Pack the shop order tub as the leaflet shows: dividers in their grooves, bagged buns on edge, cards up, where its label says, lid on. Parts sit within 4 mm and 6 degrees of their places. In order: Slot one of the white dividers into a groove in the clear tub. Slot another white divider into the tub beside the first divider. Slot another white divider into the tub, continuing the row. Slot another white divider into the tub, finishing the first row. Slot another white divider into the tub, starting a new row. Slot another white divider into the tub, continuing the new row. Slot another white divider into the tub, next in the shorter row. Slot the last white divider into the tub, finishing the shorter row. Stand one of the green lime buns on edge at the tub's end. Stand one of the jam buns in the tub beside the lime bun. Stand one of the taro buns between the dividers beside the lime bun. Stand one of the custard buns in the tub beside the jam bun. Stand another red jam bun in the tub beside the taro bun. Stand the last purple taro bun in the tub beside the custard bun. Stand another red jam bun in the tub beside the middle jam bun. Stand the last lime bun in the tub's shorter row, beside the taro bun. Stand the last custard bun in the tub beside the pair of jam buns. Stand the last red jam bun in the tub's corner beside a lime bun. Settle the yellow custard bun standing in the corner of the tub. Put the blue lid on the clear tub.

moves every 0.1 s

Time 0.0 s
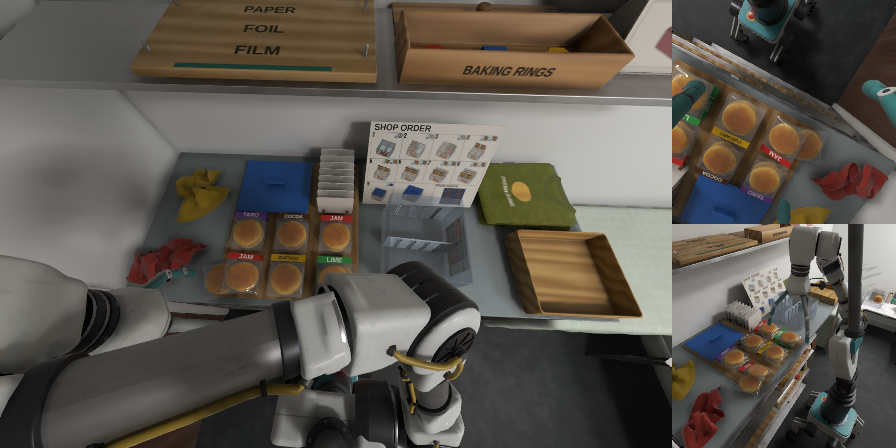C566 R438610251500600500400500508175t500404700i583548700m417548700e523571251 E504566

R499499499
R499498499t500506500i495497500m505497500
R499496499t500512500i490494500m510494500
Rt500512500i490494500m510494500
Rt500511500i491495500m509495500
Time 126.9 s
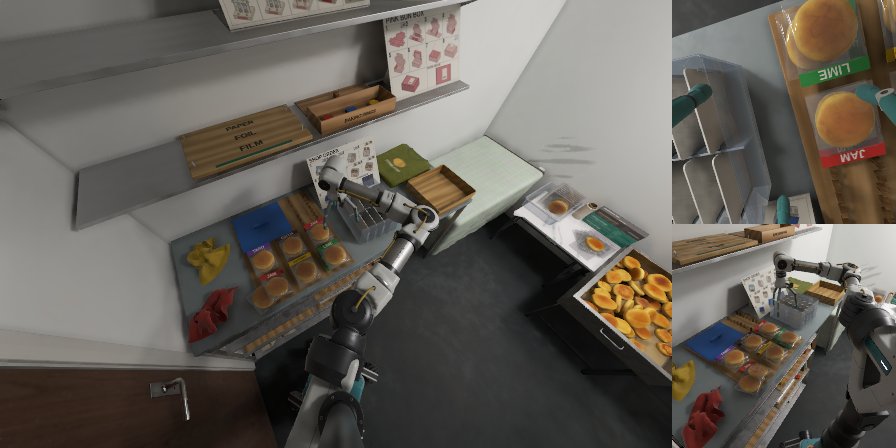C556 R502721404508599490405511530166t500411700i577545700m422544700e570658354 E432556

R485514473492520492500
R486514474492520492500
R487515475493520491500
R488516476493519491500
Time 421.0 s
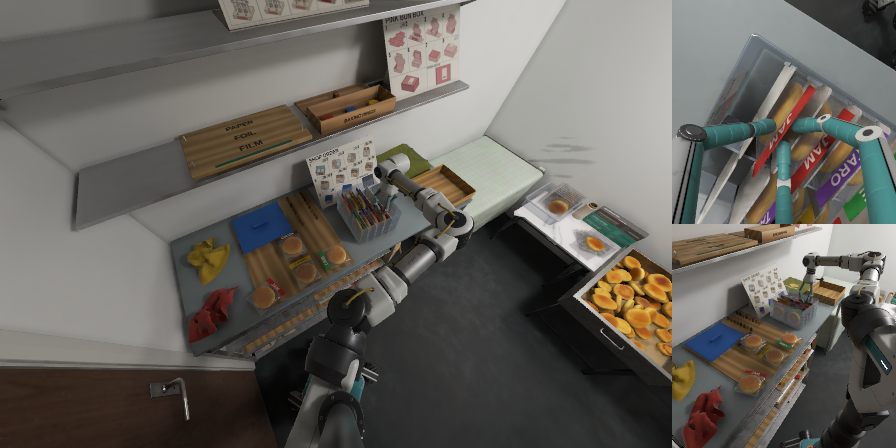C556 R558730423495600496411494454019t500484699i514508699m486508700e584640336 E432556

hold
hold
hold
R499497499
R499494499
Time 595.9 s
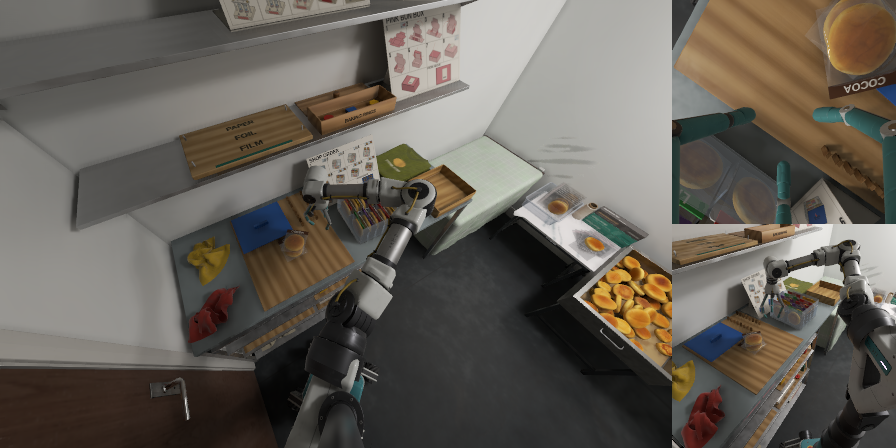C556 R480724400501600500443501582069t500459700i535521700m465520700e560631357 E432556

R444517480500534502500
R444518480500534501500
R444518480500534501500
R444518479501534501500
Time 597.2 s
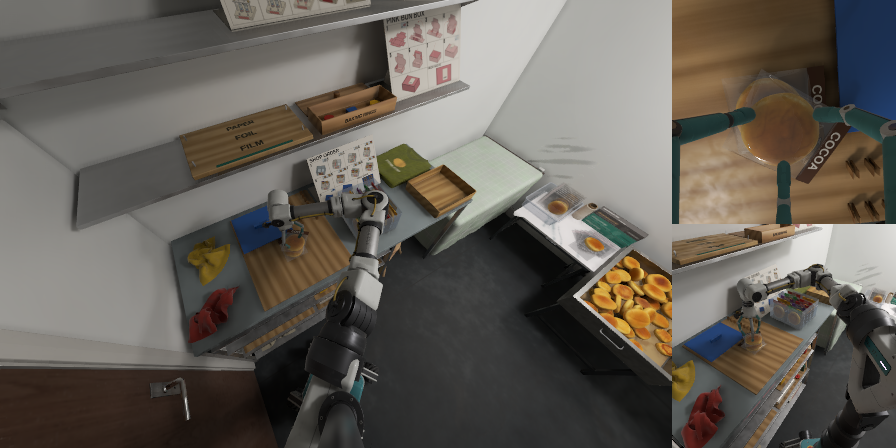C556 R444741388500600500515500599069t500459700i535521700m465520700e534660373 E432556

hold
hold
R501498499
R502498498
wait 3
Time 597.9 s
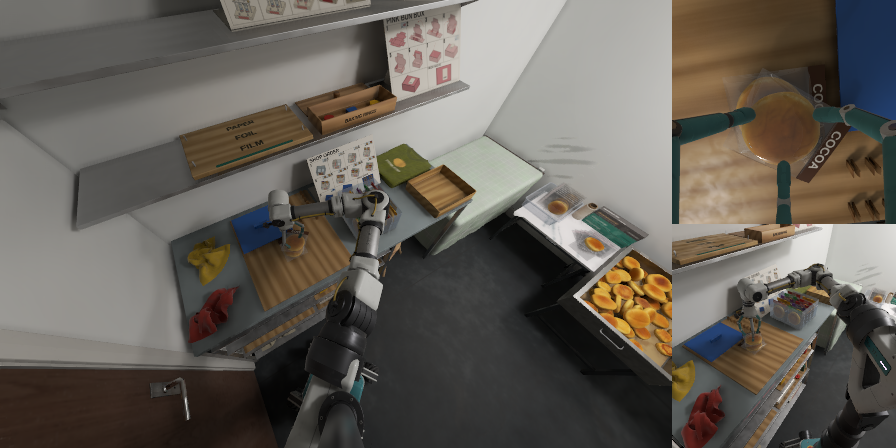C556 R444741388500600500515500599069t500459700i535521700m465520700e534660373 E432556

hold
R502504498500501500500
R504510497
R504513496
R503512497500499501500
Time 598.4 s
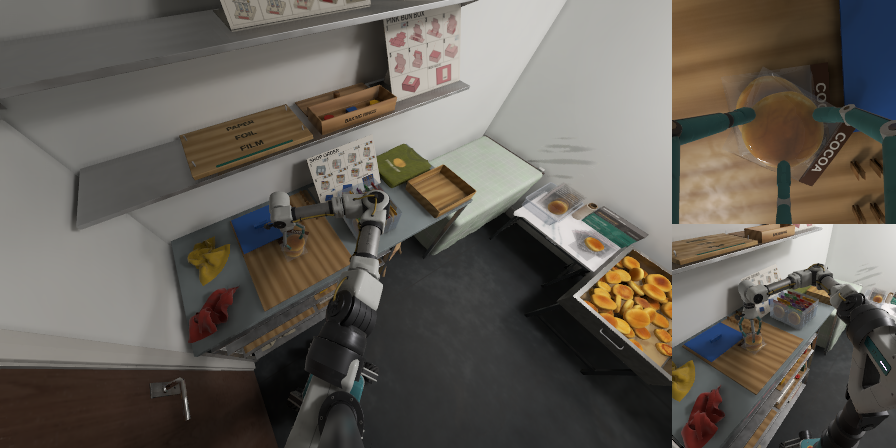C556 R445744387500600500516500599069t500459700i535521700m465520700e535659373 E432556

R501507497500495501500
R501503497500490500500
R501501495500485500500t500499500
R501500495500481500500m499501500
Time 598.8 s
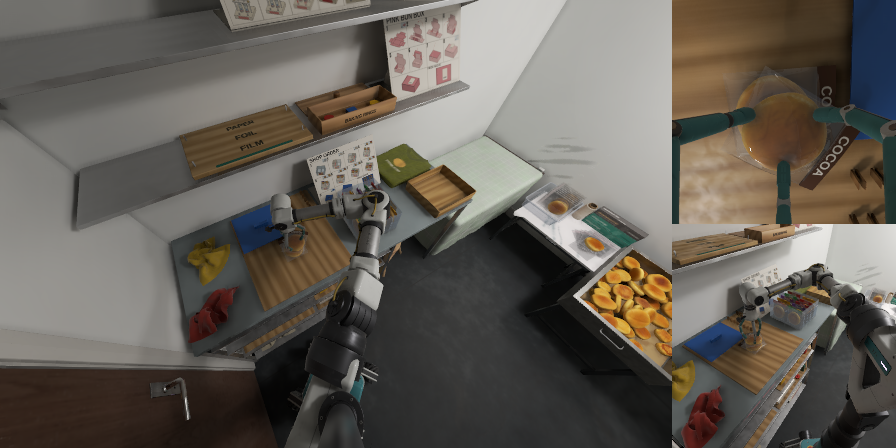C556 R445746387500600500506500600069t500459700i535521700m465520700e535659373 E432556

R501499494501479500500m499501499
R501499494500477500500i501499499
R500499494500477500500
R500499494500477500500t500499499
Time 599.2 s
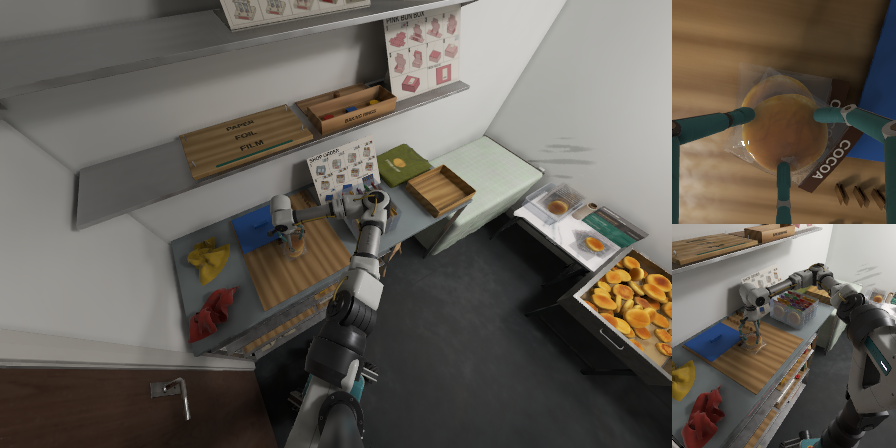C556 R445746385500600500480500598070t500459700i536521699m464521699e535659373 E432556

R501499494500477500500i501498500
R501499494500478500500m501501501
R501499495500480500500t500501500i500498500m501500500
R500498495500483500500t500506500i493496500m507496500
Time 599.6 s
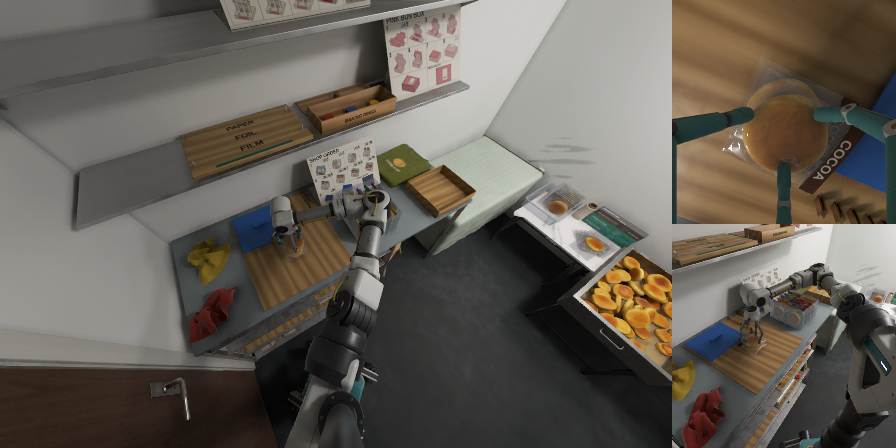C556 R445746384500600500456500590071t500458699i536521699m464521699e536659372 E432556

R500493496500487500500t500511499i487493498m513492498
R500486496500492500500t500511499i486492498m514492498
R501475497500496500500i491494499
R501467498t500495502i506503502m495504502
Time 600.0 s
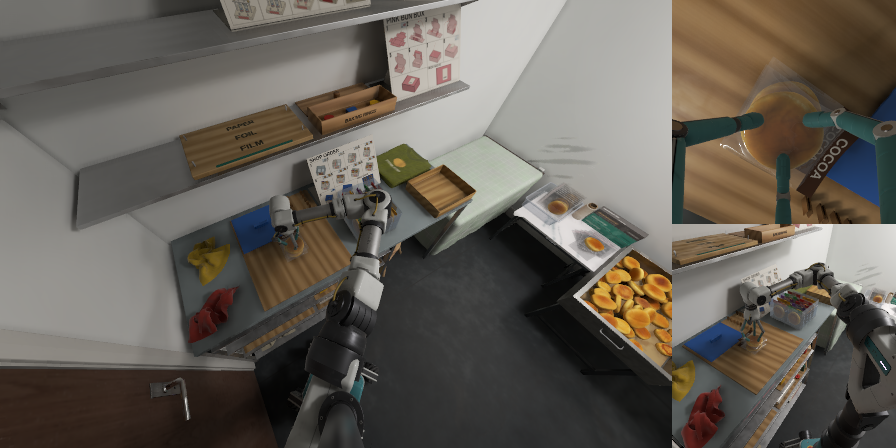C556 R445742383500600500445500584044t500470698i524514698m476513698e536658372 E432556

R501464499t500489501i513508502m488508502
R500467499t500490501i512507501
R500478499i505503500m495503500
hold
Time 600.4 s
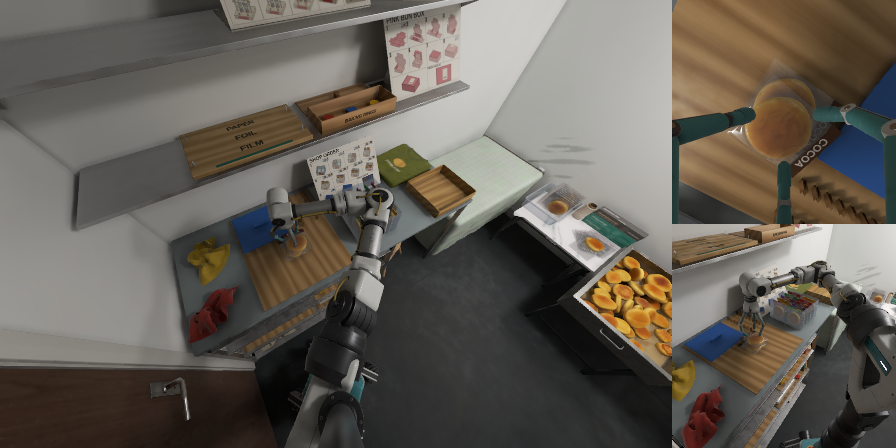C556 R445732383500600500445500584070t500459699i536521699m464521700e537656372 E432556

hold
hold
hold
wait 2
R493500505t500506500i495497500m505497500
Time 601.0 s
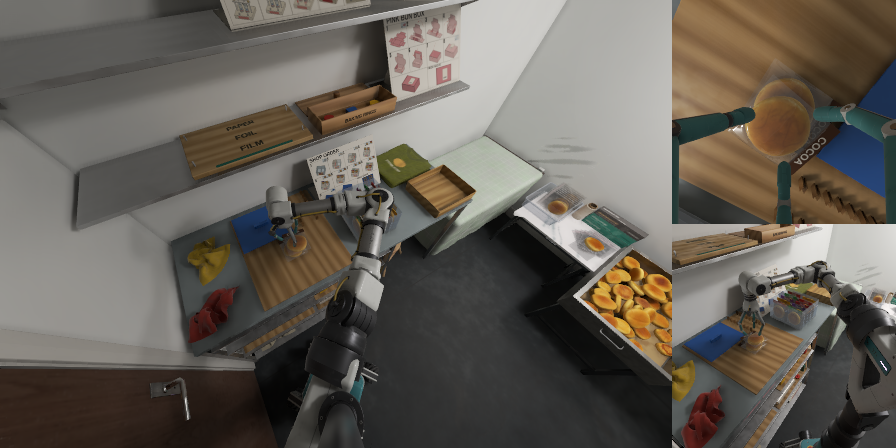C556 R445731383500600500445500584070t500459699i536521699m464521700e537656372 E432556

R485502512499501499500t500511500i490495500m510494500
R472505522t500512500i490494500m510494500e467527507
R463508529499502499500t500501500i498499500m502499500e455534507
R456509534499501499500t500512497i485491496m515491496e447536505
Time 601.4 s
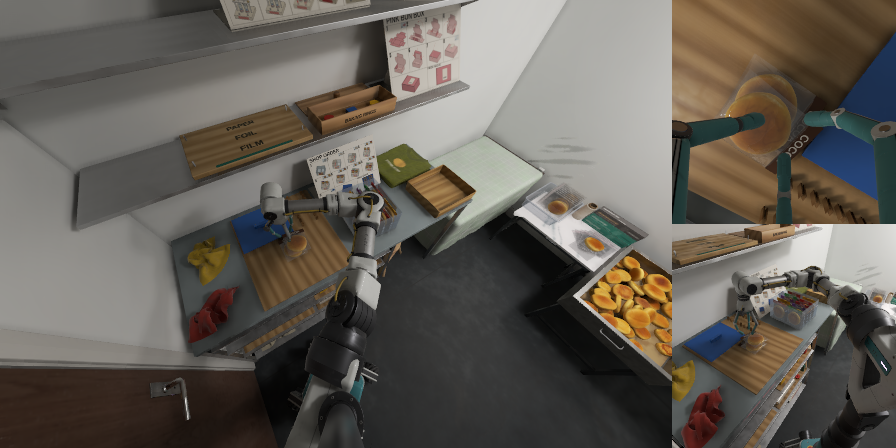C556 R437733390501600498446502584048t500470700i527515700m474515700e527664374 E432556

R454510536t500503500i498499500m502499500
R452510536t500502500i498499500m503498500
R451509535501501500500t500497502i504502502m496502502
R451509534502502501500
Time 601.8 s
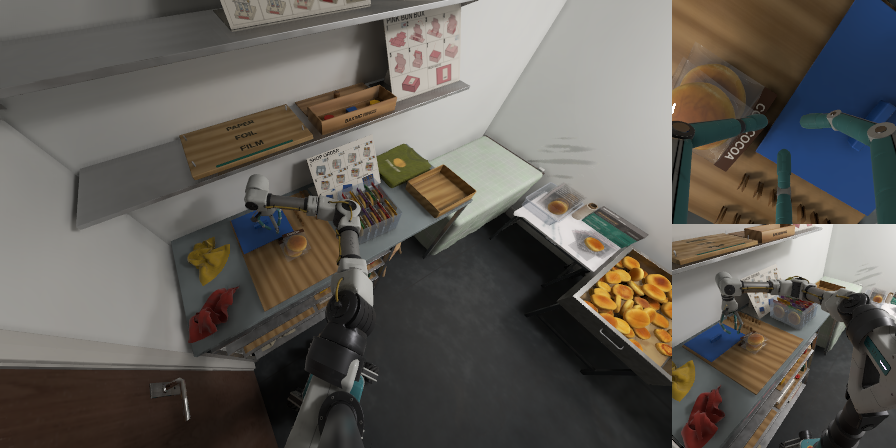C556 R422737402502600496447504585040t500473699i523513699m478513699e507675374 E432556

R451508533
R453507531503502501500
R456507529503502501500
R463505524504502501500
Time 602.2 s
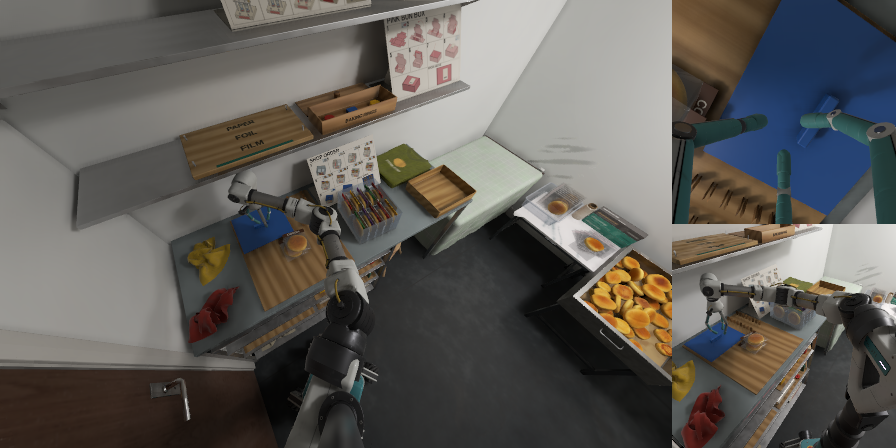C556 R407740413501600497449503586040t500473700i523513699m477513700e485679370 E432556

R471504519
R483501511
hold
hold
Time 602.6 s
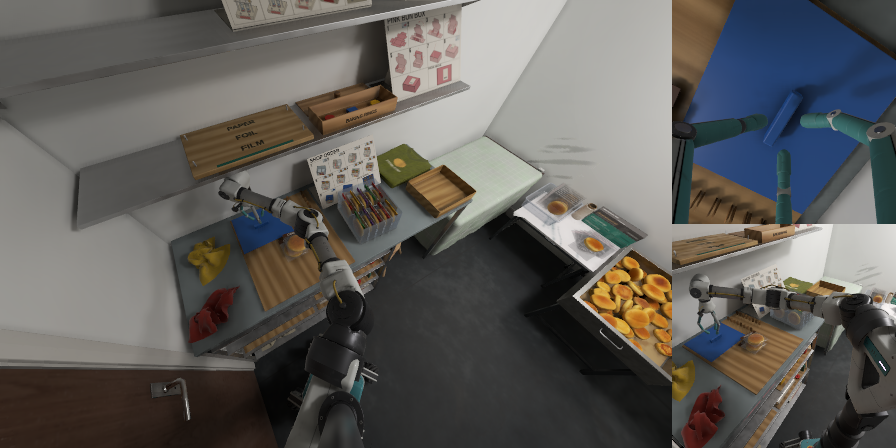C556 R398742419501600499450501586040t500473700i523513699m477513700e474678367 E432556

hold
R501499499
hold
hold
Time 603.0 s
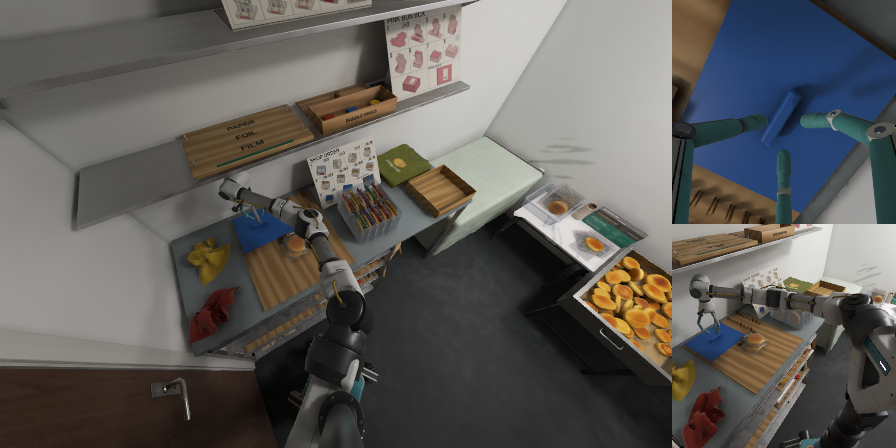C556 R398742420501600500450500587040t500473700i523513699m477513700e474678367 E432556

hold
R502506498
R502514498500501501500
R502522499
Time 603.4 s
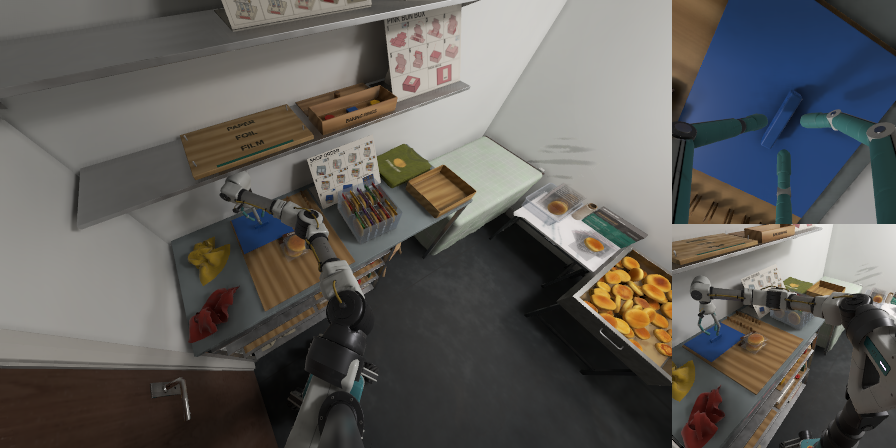C556 R398745420500600500450500587040t500473700i523513699m477513700e474679367 E432556

R502525499
R502524498
R501520498e497505497
R501512498
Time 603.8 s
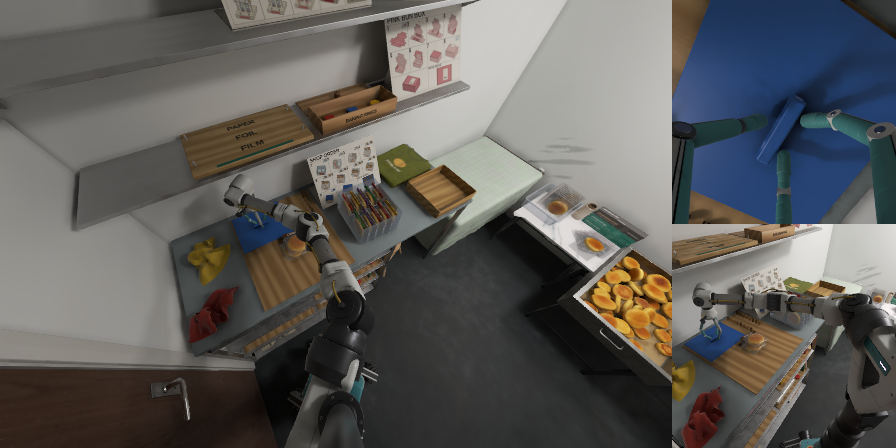C556 R398753420500600500450500587040t500473700i523513699m477513700e474682366 E432556

hold
hold
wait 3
Rt500507500i495497500m505497500
Rt500512500i490495500m510494500
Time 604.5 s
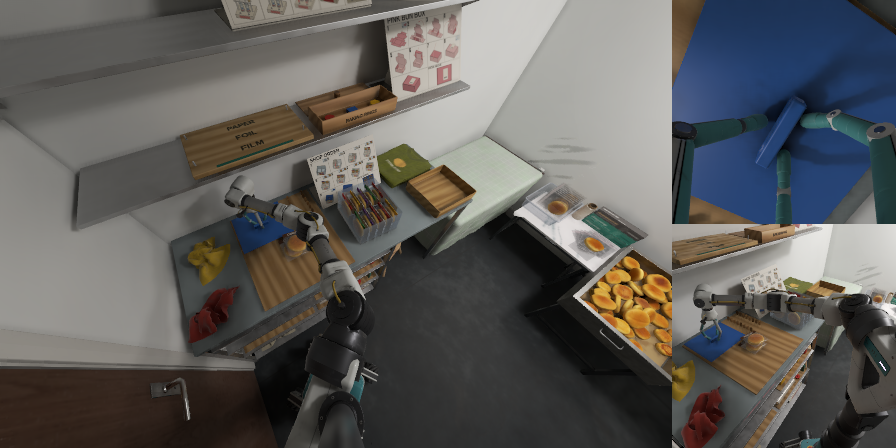C556 R398754420500600500451500587037t500475700i522513699m478512700e474682366 E432556

Rt500505499i494497499m506497499
Rt500513495i483491494m517490494
Rt500521491i475485488m526485488
Rt500526489i471482486m529482485
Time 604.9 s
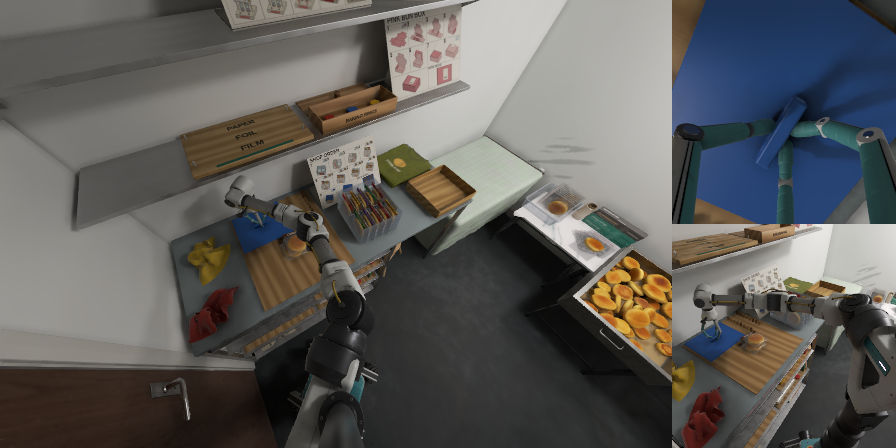C556 R398754420500600500451500587011t500484698i506508696m494508696e474682366 E432556

Rt500527489i481483490m520482489
Rt500528489i482481490m518481489
Rt500527490i483480490m517480490
Rt500526490m517479489
Ri484479490
Ri485479490m516478489
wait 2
Ri486479491m515478490
R502497498
Ri487478491m513478490
hold
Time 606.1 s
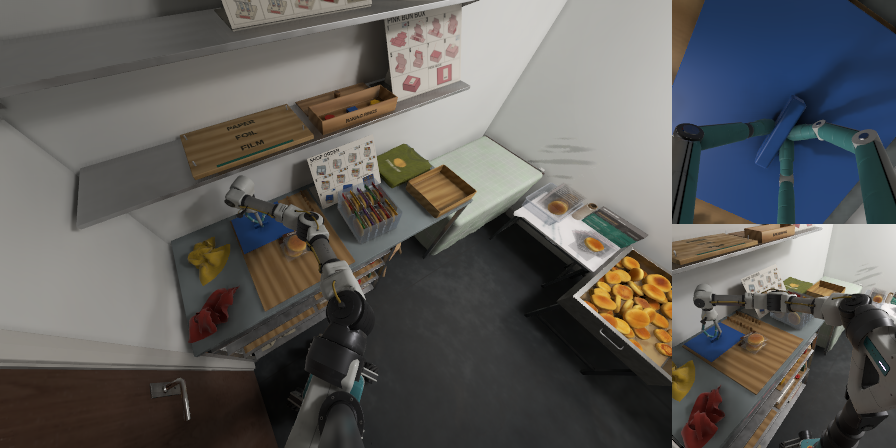C556 R398754420500600500451500587008t500483698i505506696m496506696e475682366 E432556

Ri489479492m512478491
Ri490479492m511479491
hold
R501496498i491479493m509479492
R501488498
R501478498i493479493m508478493
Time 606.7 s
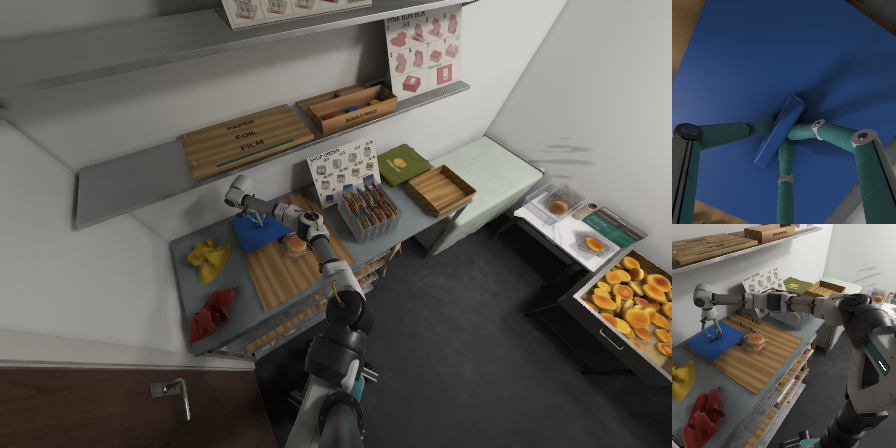C556 R398752420500600500451500587009t500483698i505505696m495505696e475682366 E432556

R501465497
R503456496t500527490i494479493m507479493
R511456493500497500500i495480494m506479493
R522463490501493500500t500526490m505480494
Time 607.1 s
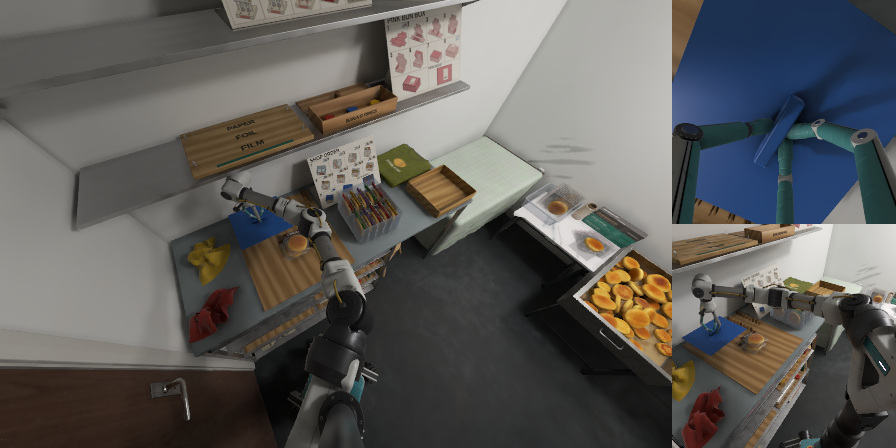C556 R400739419500600500449500586009t500482699i505505696m495505697e477678368 E432556

R537474484501488500500i496481494m505481494
R549483479501484501500t500526491i496482495e565496516
R558488474501481501500t500526490e575490515
R562489473501479501500t500527490i495481494
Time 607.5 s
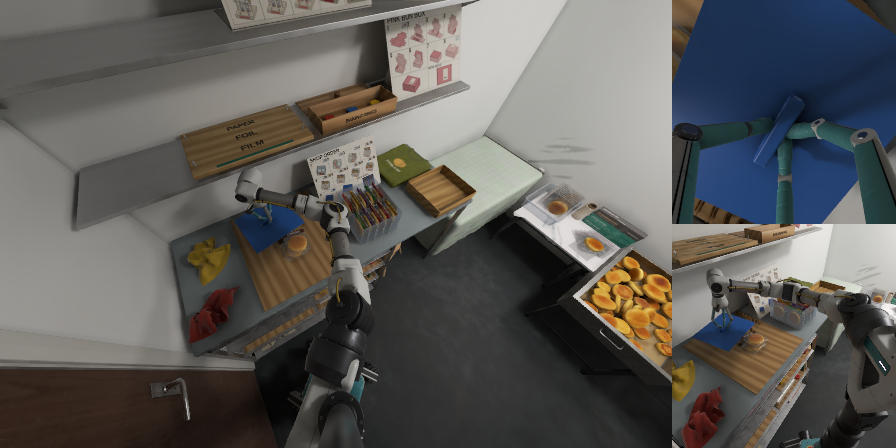C556 R416734412498600503434497575009t500482699i506504696m495504697e498676373 E432556

R564489472501478500500
R564488473501478500500
R564486475501478499500
R564484477501478498500
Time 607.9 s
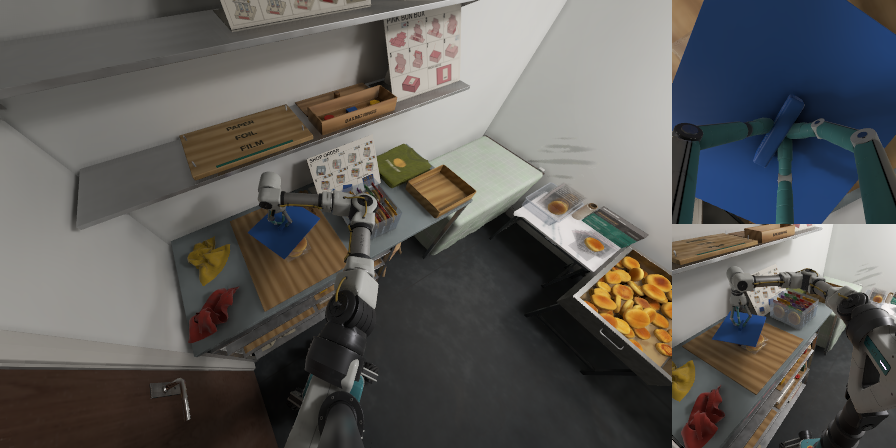C556 R437731404498600505417495555009t500482699i506504696m495504697e524666374 E432556

R564481482501477497500
R564478487501477497500i496482495
R563475492501477496500e551450479
R563473496501477495500e546455476
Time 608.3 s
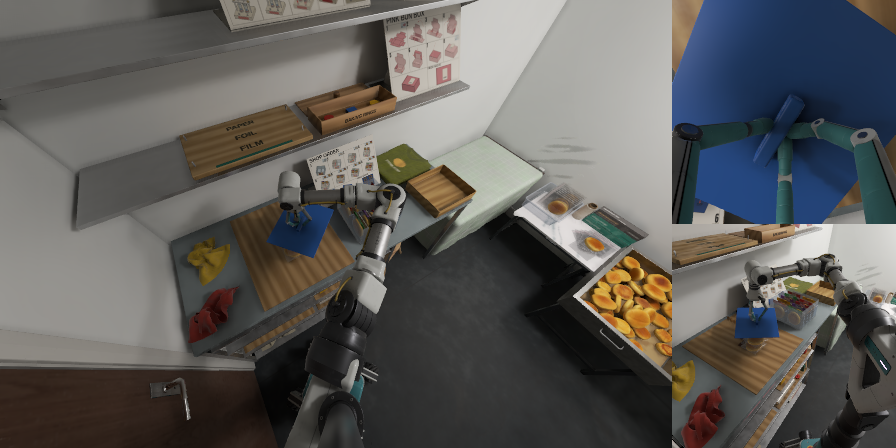C556 R458724400500600507405498531009t500482699i506504696m495505697e544648369 E432556

R562473500500477495500e543459473
R563474505500478495500e540462471
R564477509500479496500e538466469
R565479512499480496500
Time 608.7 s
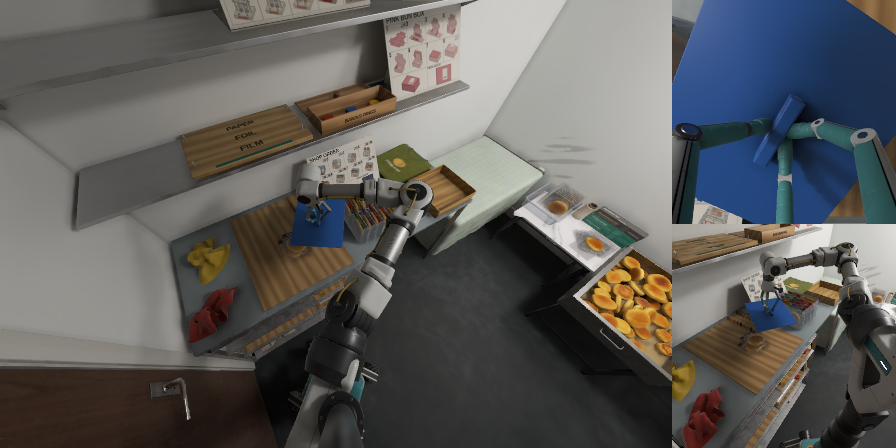C556 R480716402503600507400503505009t500482699i506504696m495505697e559634359 E432556

R564483516499481497500
R564486519498482497500
R563489523498483498500
R563491526498484499500
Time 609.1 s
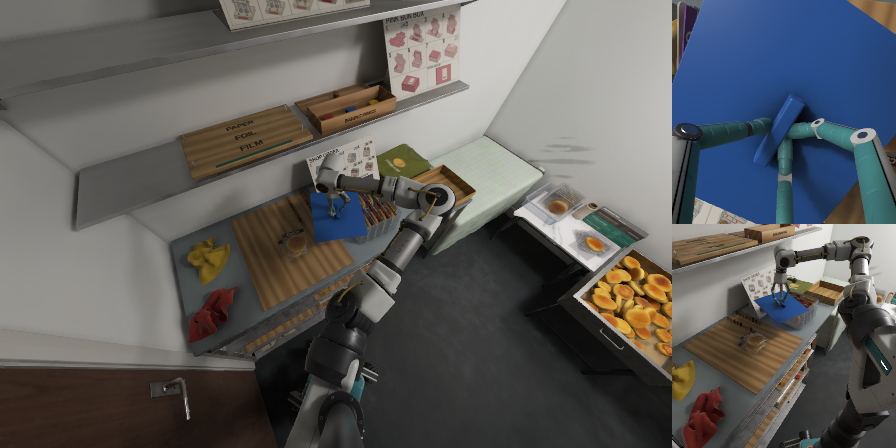C556 R502712409504600506401505484009t500482699i506505696m495505697e569626348 E432556

R562494529498486500500m504482495
R561497532498487500500
R559500534497488500500
R557502535497488501500e503513503
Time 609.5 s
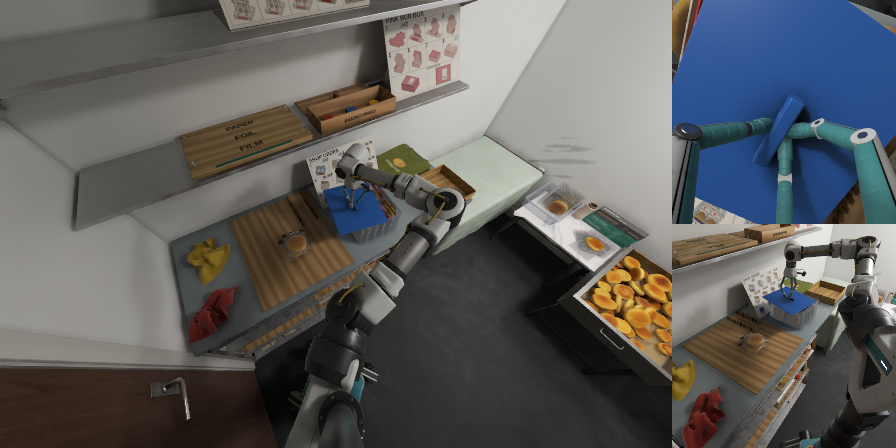C556 R522711421502600503405503469009t500482699i506505696m495505697e574625343 E432556

R553502533497489501500
R547502530498491501500
R538501524499493501500
R528500517499495500500
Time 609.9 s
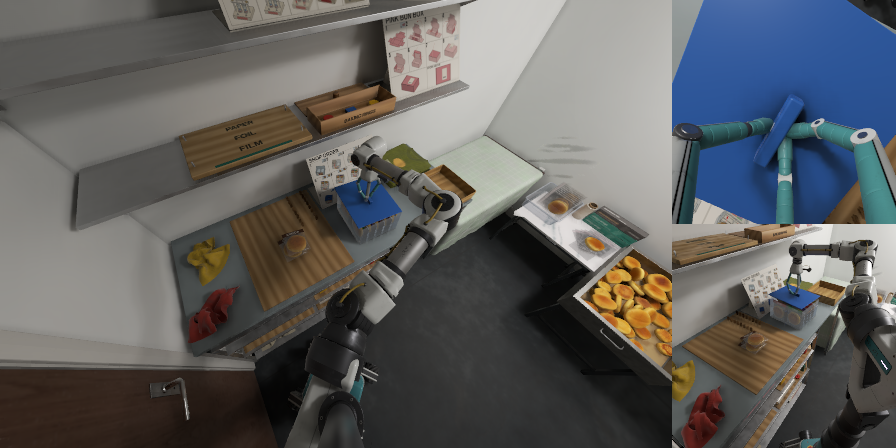C556 R536713430500600500409500460009t500482699i506505696m495505697e574629344 E432556

R516499509500497500500
hold
Ri497483496
hold
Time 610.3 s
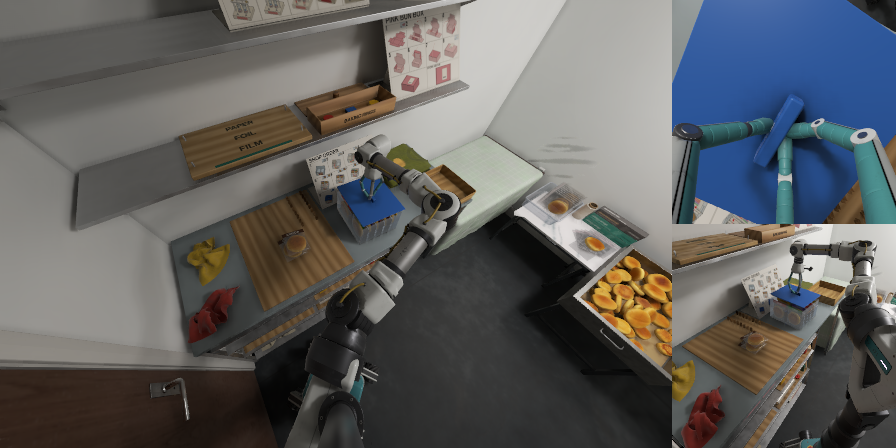C556 R541713432500600500410500457009t500482699i506505697m495505697e573630345 E432556

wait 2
Rm503483495
R499499498
R498499499
hold
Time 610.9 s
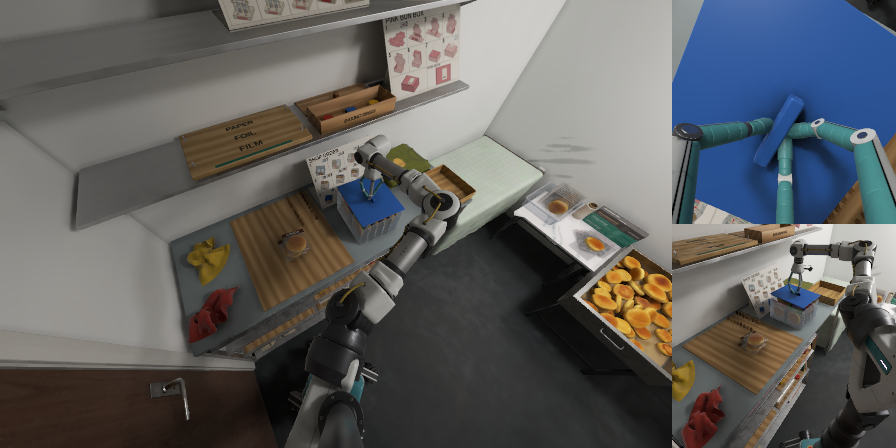C556 R540713432500600500410500457009t500482699i506505697m495505697e573630345 E432556

hold
hold
hold
R499502498498500500500
R498506497497500501500
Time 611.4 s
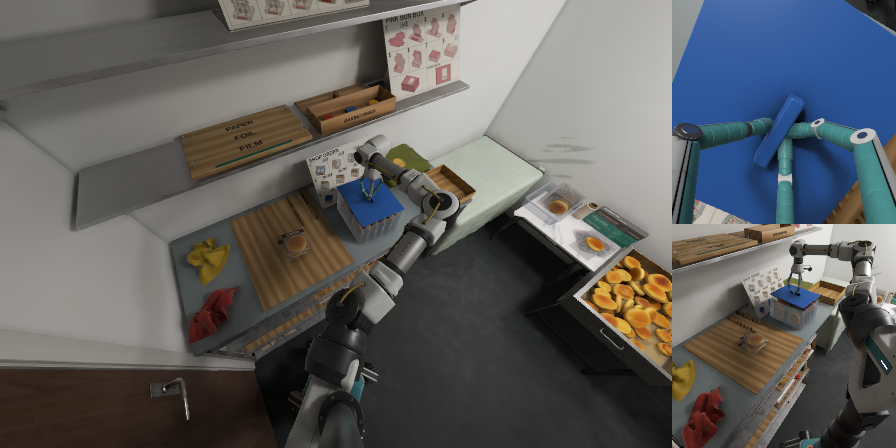C556 R540714432500600499410499457009t500482699i506505697m495505697e573630345 E432556

R498509497496500501500
R498509497496500501500
R499508497
R499506499
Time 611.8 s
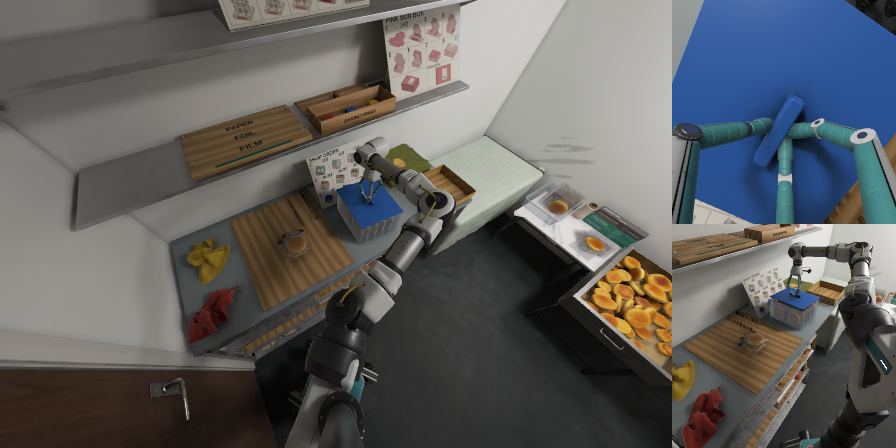C556 R540718431499600494410497457009t500482699i506505697m495505697e572632347 E432556

R501503502
R502500504
R502501504501500499500
R501502502502500499500
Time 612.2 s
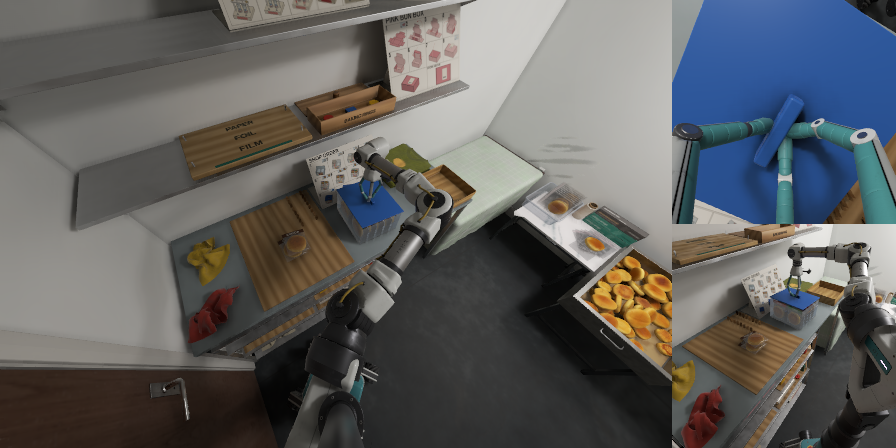C556 R540719433499600495410497457009t500482699i506505697m495505697e571632348 E432556

R500503499503500499500
R500504497503500499500t500525490i498484495
R500504497m502483496
R499504496502500499500
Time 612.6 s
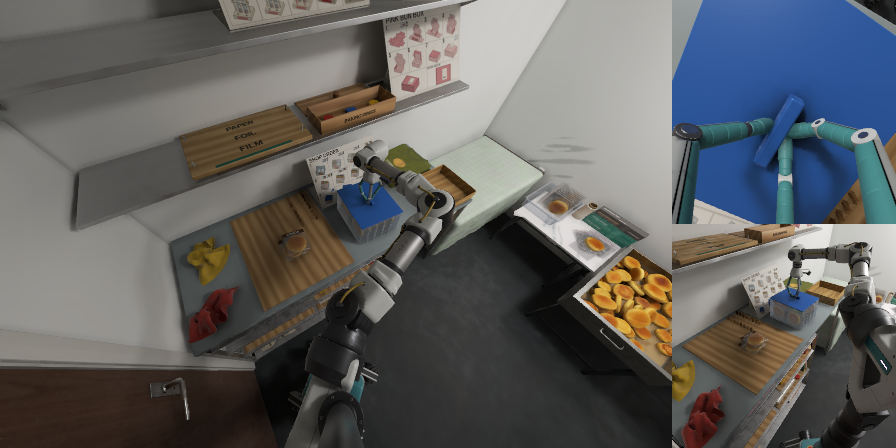C556 R540721433500600497410499457009t500482698i506505696m495505697e572632348 E432556

R499502497t500528489i494482494m505481494
Rt500530488i492480493m508480493
Rt500532487i491479493m509479492
Ri492479493
Ri493479493m508478492
Rt500531487m507479493
Rt500516495i495492497m505491497
R500498498t500501500i500500501m500500501
R500497498t500499500i501500500m499500500
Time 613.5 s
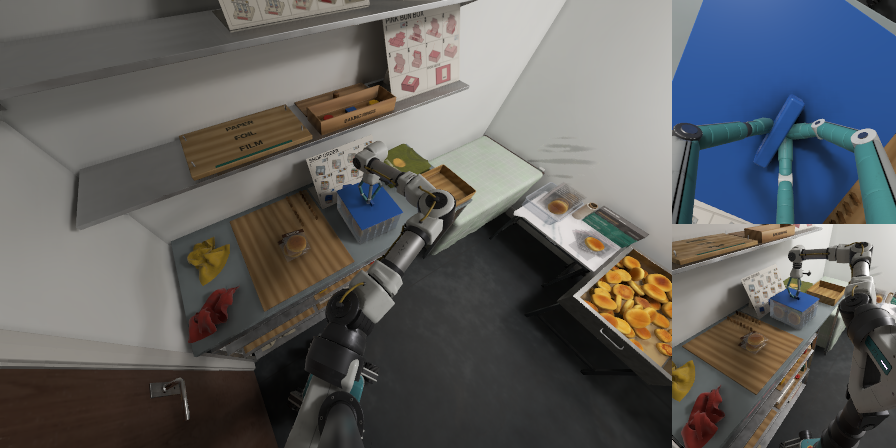C556 R540721433501600498410500457010t500481698i505505697m495505697e572632347 E432556

R500496498t500499500i502500500m498500500
R500490499t500499499i502500499m498500499
R500480499t500498500i503501500m497501500
R500468498t500491500i514507501m485507501
